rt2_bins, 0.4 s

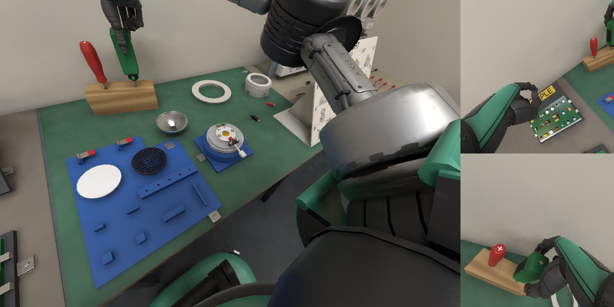R 732 -141 978, 4 6 -100, 95 -30 2, 68, tips 15 5 124, 24 88 126, 7 89 125, -10 40 66, -21 39 59. L 540 265 1102, 0 0 -100, -100 0 0, 0, tips 33 -78 95, 28 -109 121, 5 -40 64, -10 -38 59, -22 -37 55. Base. Head -37 41. Camera 171 -51 1185, 42 -45 -78, -58 -80 15

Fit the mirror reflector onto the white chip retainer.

0 128 128 174 128 128 128 43 128 122 128 128 134 127 128 134 128 128 128 128 128 128 128 128 128 128 128 128 128 255 128 128 128 128 128 128 128 128 128 128 128 128 128 128 128 128 128 128 128 128
